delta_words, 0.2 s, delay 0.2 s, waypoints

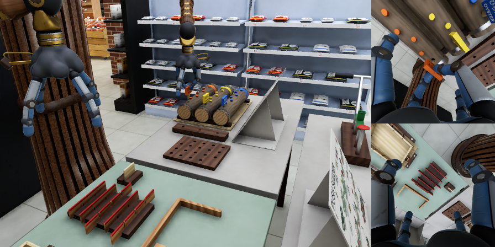R -325 282 706, 0 100 0, 48 0 87, 195, tips 0 -110 179, 109 0 179, 0 109 179, -109 0 179. L 4 441 1442, 0 100 0, 90 0 -43, 6, tips 0 14 175, 115 0 177, 0 -11 174, -117 0 177. Base. Camera 621, -1 41 91, 100 2 0

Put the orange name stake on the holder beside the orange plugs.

R left 1 tipaway 0 L down 13 away 1 cw 1 tipright 1 close 6t500488492i500500500m500518489r500500500 B500500500
